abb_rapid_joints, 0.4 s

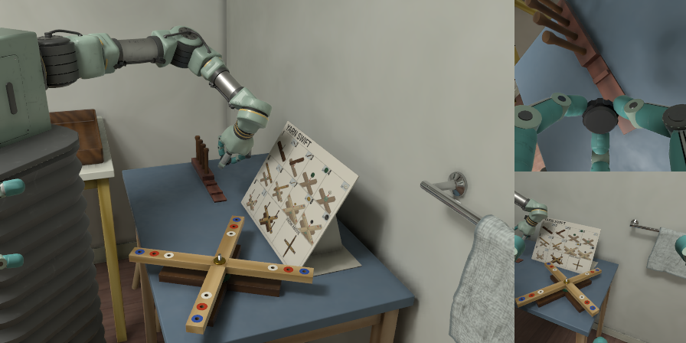R joints 14 30 27 134 -105 95 -118, 391 -198 1168, 43 90 -7, 82 -43 -39, 142, tips 0 -82 147, 71 41 147, -71 41 147. L joints 93 77 -123 93 -142 121 13, 260 607 905, -54 31 -78, 73 64 -25, 28, tips 0 22 146, 19 -11 146, -19 -11 146. Torso joints 416. Base. Camera 929 -554 1477, -40 82 -42, 89 45 2
T_ROB_R: MoveAbsJ [14.2,29.6,26.9,133.9,-105.0,95.5,-117.9], vmax, fine, tool0;
T_ROB_R: g_MoveTo 142.1;
T_ROB_R: Set_thumb [0.0,-81.8,146.7];
T_ROB_R: Set_index [70.7,40.8,146.7];
T_ROB_R: Set_middle [-70.7,40.8,146.7];
T_ROB_L: MoveAbsJ [93.3,77.5,-122.9,93.1,-141.5,121.0,12.6], vmax, fine, tool0;
T_ROB_L: g_MoveTo 28.0;
T_ROB_L: Set_thumb [0.0,22.3,145.7];
T_ROB_L: Set_index [19.1,-10.9,145.8];
T_ROB_L: Set_middle [-18.9,-10.6,146.0];
Set_torso [415.8];
Set_base [0.0,0.0,0.0];

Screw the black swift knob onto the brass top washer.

T_ROB_R: MoveAbsJ [14.2,29.6,27.0,133.9,-105.0,95.5,-117.9], vmax, fine, tool0;
T_ROB_L: MoveAbsJ [90.8,67.6,-119.2,106.2,-146.6,131.6,40.2], vmax, fine, tool0;
T_ROB_L: g_MoveTo 13.3;
T_ROB_L: Set_thumb [0.0,15.4,142.9];
T_ROB_L: Set_index [10.1,-6.0,141.8];
T_ROB_L: Set_middle [-9.9,-5.6,142.0];
Set_base [0.1,0.0,0.0];
